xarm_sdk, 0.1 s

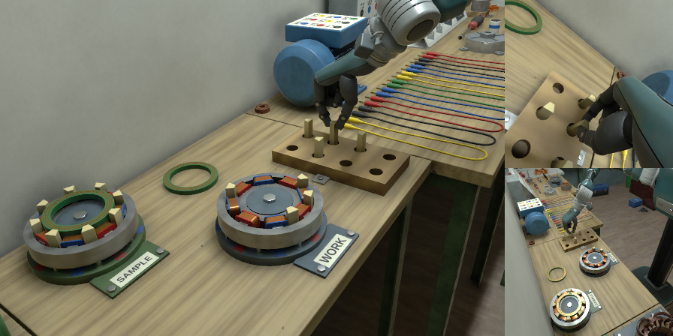R 524 -241 67, 1 1 -100, 100 0 1, 0, tips 15 36 124, 16 58 125, 6 44 71, -10 40 63, -21 39 57. Base. Camera 180 420 418, 54 -66 -51, -79 -60 -6
arm.set_servo_cartesian([523.8, -241.5, 67.3, 179.7, -0.4, 89.8])
arm.set_gripper_position(0)
arm.move_thumb(15.4, 36.2, 124.1)
arm.move_index(16.0, 58.3, 125.2)
arm.move_middle(6.4, 43.6, 71.1)
arm.move_ring(-9.8, 40.1, 63.0)
arm.move_little(-20.6, 38.8, 56.9)
base.move(0.0, 0.0, 0.0)

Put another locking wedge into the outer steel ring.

arm.set_servo_cartesian([523.7, -239.6, 106.7, 179.8, -0.5, 91.3])
arm.set_gripper_position(3)
arm.move_thumb(16.3, 47.9, 120.2)
arm.move_index(17.8, 47.3, 121.2)
arm.move_middle(6.4, 43.6, 68.8)
arm.move_ring(-9.9, 40.4, 60.7)
arm.move_little(-20.4, 39.4, 54.8)
base.move(0.1, -0.1, 0.0)
